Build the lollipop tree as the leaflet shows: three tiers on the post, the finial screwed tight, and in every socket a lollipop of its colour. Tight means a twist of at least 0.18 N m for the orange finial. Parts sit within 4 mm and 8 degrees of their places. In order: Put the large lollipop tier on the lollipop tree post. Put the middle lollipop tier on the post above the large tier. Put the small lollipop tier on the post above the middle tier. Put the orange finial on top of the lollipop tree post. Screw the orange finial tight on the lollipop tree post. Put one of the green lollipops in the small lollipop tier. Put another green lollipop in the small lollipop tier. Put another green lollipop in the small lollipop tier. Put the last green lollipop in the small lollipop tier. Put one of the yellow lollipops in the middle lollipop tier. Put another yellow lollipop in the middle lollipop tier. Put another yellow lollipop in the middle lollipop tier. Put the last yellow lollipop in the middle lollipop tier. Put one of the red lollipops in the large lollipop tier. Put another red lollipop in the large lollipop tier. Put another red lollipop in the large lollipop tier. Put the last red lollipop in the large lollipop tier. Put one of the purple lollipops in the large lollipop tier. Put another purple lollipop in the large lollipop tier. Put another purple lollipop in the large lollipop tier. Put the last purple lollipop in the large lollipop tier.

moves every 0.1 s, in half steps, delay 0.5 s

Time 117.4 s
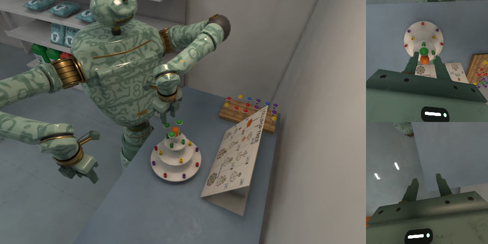C548 R423655325501600501594499465045e354594345 L489648386499600507564495577041e533579439

L598520529499536497500
L594522529498536499500
L590522534498536499500
L586522537499536497500
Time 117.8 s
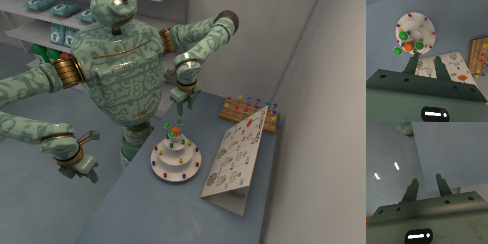C548 R423655325501600501594499465045e354594345 L507644393500600506577496564041e543581452

L582520538499536497500
L579520539498536499500
L579520541498536499500
L576522542501536498500
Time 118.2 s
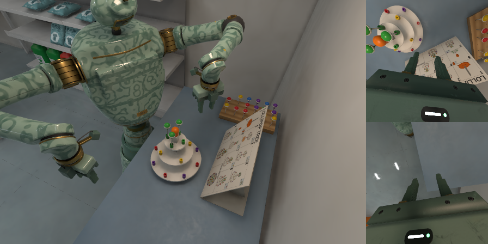C548 R423655325501600501594499465045e354594345 L528648399501600505591497541041e553590465

L574520543501536498500
L574520543498536499500
L572520543498534499500
L571522545498534499500
